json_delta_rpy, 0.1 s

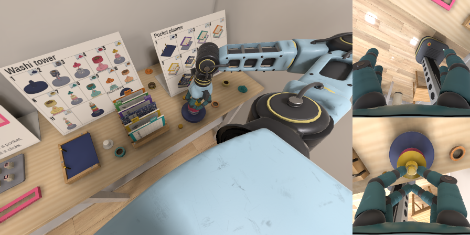R 312 -337 94, 1 0 -100, -38 -93 0, 15, tips 19 -14 131, 19 16 131, -19 6 127, -19 -5 127. L 267 432 249, -1 0 -100, 34 -94 -1, 112, tips 19 66 131, 19 -66 131, -19 -66 131, -19 66 131. Base. Head -40 59. Camera 103 -44 559, 40 -33 -85, -64 -77 0

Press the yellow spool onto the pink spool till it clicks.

{"right": {"grip": 0.00}}
